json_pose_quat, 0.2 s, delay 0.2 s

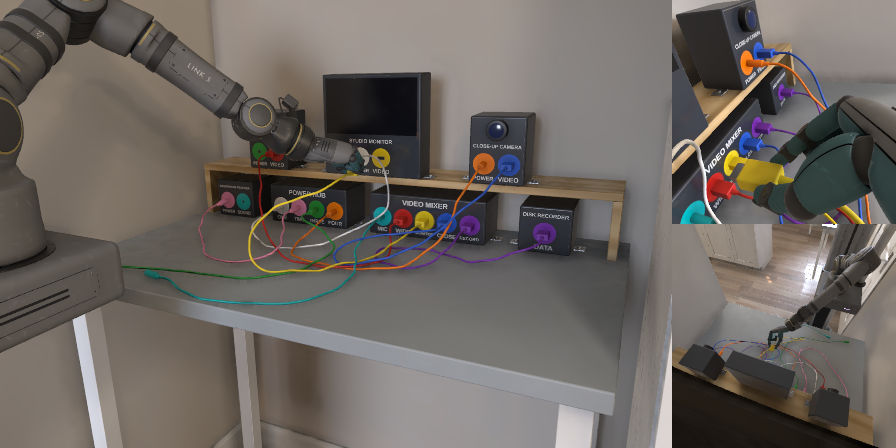R 619 -218 166, 79 2 -61, 0 -100 -2, 8, tips 12 24 105, 13 52 106, 5 37 53. Base. Camera -312 -693 363, 84 46 -28, 48 -88 -3
{"arm": {"position": [0.619, -0.218, 0.166], "rotation": [0.011, -0.897, 0.004, -0.442], "gripper": 0.008, "thumb": [0.012, 0.024, 0.105], "index": [0.013, 0.052, 0.106], "middle": [0.005, 0.037, 0.053]}, "base": [0.000, 0.000, 0.000]}

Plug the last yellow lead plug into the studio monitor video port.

{"arm": {"position": [0.643, -0.219, 0.210], "rotation": [0.018, -0.899, 0.016, -0.437], "gripper": 0.000, "thumb": [0.014, 0.040, 0.101], "index": [0.015, 0.037, 0.101]}}
